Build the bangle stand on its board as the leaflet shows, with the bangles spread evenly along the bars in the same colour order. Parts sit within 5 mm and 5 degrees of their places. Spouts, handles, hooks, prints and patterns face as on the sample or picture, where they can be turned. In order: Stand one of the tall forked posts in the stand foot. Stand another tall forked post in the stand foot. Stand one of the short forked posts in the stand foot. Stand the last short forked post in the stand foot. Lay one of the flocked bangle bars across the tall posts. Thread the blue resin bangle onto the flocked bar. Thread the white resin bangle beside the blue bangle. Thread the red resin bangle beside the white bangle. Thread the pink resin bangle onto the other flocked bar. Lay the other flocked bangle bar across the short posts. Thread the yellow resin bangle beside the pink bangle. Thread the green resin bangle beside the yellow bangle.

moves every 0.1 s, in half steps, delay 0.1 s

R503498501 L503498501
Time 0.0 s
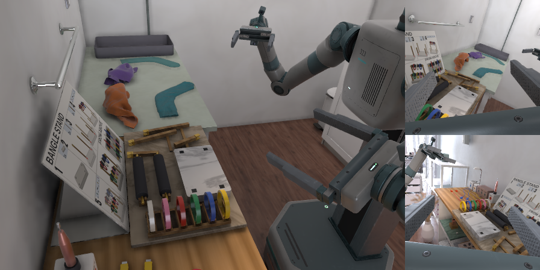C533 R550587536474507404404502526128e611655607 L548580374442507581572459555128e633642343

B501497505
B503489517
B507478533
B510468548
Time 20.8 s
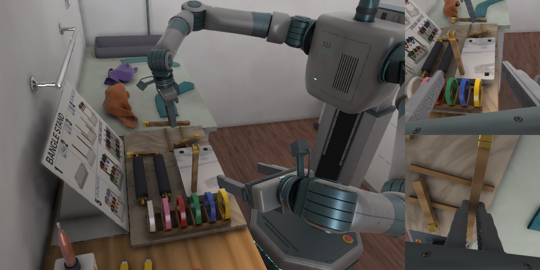C533 R478655499511599507463498593014e495568573 L527617385461547579590500544100e621620369

R509464451486502543500
R511462450486502543500
R511460450486504543500
R511460450485504541500
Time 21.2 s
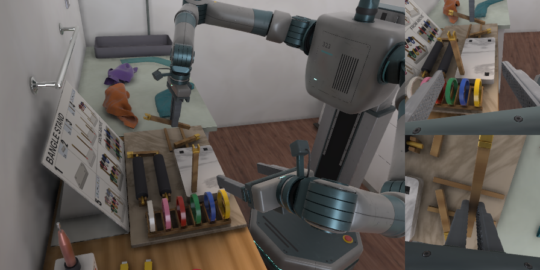C533 R479650490485599498465497594014e496562574 L527617385461547579590500544100e621620369

R511458450485504541500
R512458449484502544500
R512456449484502544500
R512456449486504543500e498486438
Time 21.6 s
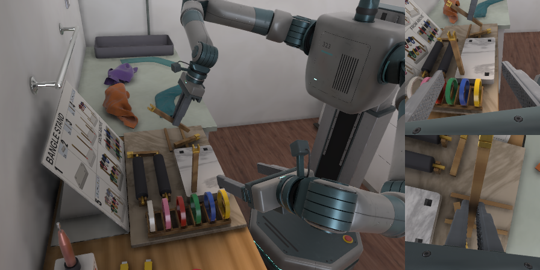C533 R480642481460591490468497595014e496558569 L527617385461547579590500544100e621620369

R511456452486504543500e499490431
R512462453486504543500e500496424
R511470456486504543500e500512420
R511480459486504543500e502520414
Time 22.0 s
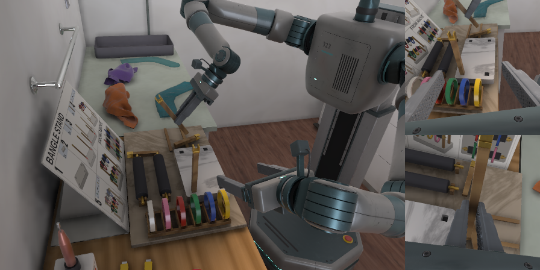C533 R482635472437576483471497596014e496556558 L527617385461547579590500544100e621620369

R511488461486504543500e503530409
R512494462485502546500e505538408
R514500466486502543500e508546409
R512512471488502538500e510552417
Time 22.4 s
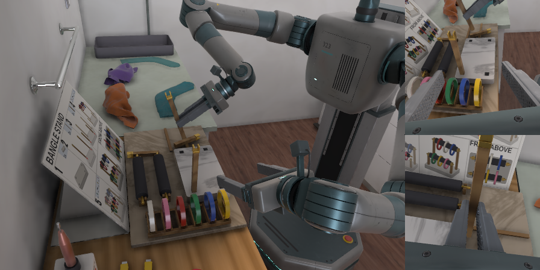C533 R484633464419555479474498597014e496560543 L527617385461547579590500544100e621620369

R510522479490502530500
R505528488494502519500
R504528496
R503520501
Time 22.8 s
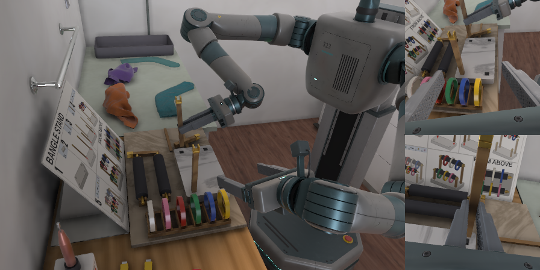C533 R486636460410537477475500597014e498569530 L527617385461547579590500544100e621620369

R502508504
hold
hold
hold
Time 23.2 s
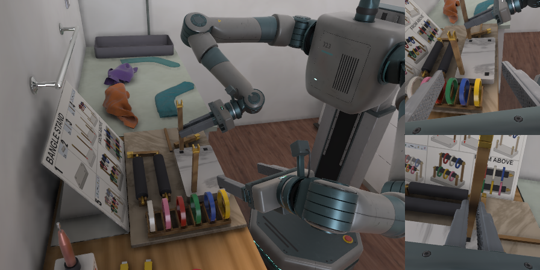C533 R486639460409536477475500597014e498572529 L527617385461547579590500544100e621620369

hold
hold
hold
R499498503
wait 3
R504504504497500504500
R507512505496500506500
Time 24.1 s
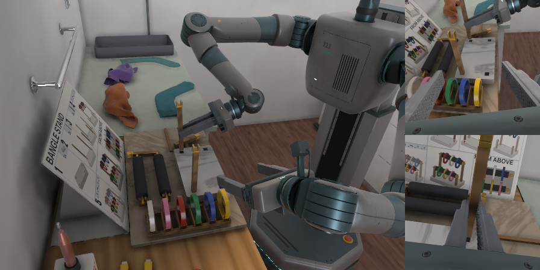C533 R486639460410536477475500597014e498572529 L527617385461547579590500544100e621620369

R507520505
R504522503498500505500
R503522501
R503520501
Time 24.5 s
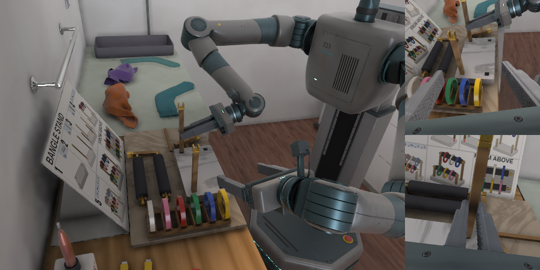C533 R487642460408533477475500597014e498575528 L527617385461547579590500544100e621620369

R501512502e501506493
hold
R501506502501500497500
hold
